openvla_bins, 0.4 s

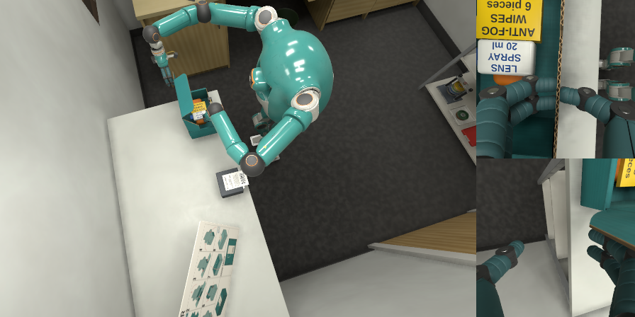R -366 -435 1205, 8 49 87, 25 83 -50, 79, tips 0 -48 145, 12 48 147, -12 48 146. L -133 -221 1205, -15 -6 99, 96 -23 14, 0, tips 0 11 129, 12 -4 130, -12 -4 130. Base. Camera 1145, -1 -29 -96

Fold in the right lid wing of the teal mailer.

155 118 132 120 130 128 159 128 128 128 128 128 128 128 128 128 128 130 134 128 128 128 0 128 128 128 128 128 128 128 128 128 128 128 128
